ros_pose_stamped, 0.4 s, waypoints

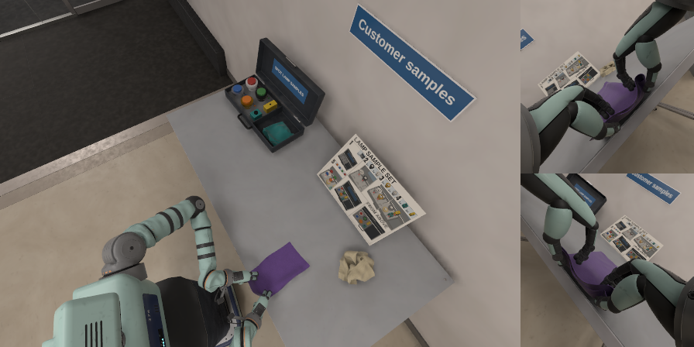R 408 -28 21, 23 29 -93, 83 43 34, 17, tips 13 25 104, 18 54 105, 4 55 105. L 384 48 23, 33 -17 -93, -94 5 -35, 15, tips 13 -26 104, 18 -53 105, 4 -55 105. Base. Camera 413 -33 1207, 14 41 -90, 94 -35 -2
right_pose: {position: {x: 0.4079, y: -0.0279, z: 0.0213}, orientation: {x: 0.498, y: 0.847, z: 0.187, w: 0.025}}
right_gripper: {position: 0.0166}
right_thumb: {thumb_x: 0.0130, thumb_y: 0.0253, thumb_z: 0.1043}
right_index: {index_x: 0.0176, index_y: 0.0540, index_z: 0.1053}
right_middle: {middle_x: 0.0037, middle_y: 0.0551, middle_z: 0.1050}
left_pose: {position: {x: 0.3843, y: 0.0484, z: 0.0226}, orientation: {x: -0.665, y: 0.722, z: -0.178, w: 0.066}}
left_gripper: {position: 0.0155}
left_thumb: {thumb_x: 0.0130, thumb_y: -0.0258, thumb_z: 0.1040}
left_index: {index_x: 0.0175, index_y: -0.0529, index_z: 0.1051}
left_middle: {middle_x: 0.0037, middle_y: -0.0548, middle_z: 0.1048}
base: {forward: 0.0000, left: 0.0000, turn_left: 0.000}

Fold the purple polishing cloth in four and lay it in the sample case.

right_pose: {position: {x: 0.4054, y: -0.0295, z: 0.0196}, orientation: {x: 0.498, y: 0.847, z: 0.187, w: 0.025}}
right_gripper: {position: 0.0029}
right_thumb: {thumb_x: 0.0131, thumb_y: 0.0317, thumb_z: 0.1044}
right_index: {index_x: 0.0177, index_y: 0.0447, index_z: 0.1055}
right_middle: {middle_x: 0.0037, middle_y: 0.0474, middle_z: 0.1051}
left_pose: {position: {x: 0.3811, y: 0.0479, z: 0.0219}, orientation: {x: -0.665, y: 0.722, z: -0.179, w: 0.066}}
left_gripper: {position: 0.0054}
left_thumb: {thumb_x: 0.0131, thumb_y: -0.0296, thumb_z: 0.1040}
left_index: {index_x: 0.0175, index_y: -0.0462, index_z: 0.1052}
left_middle: {middle_x: 0.0037, middle_y: -0.0487, middle_z: 0.1049}
base: {forward: -0.0002, left: 0.0000, turn_left: 0.000}
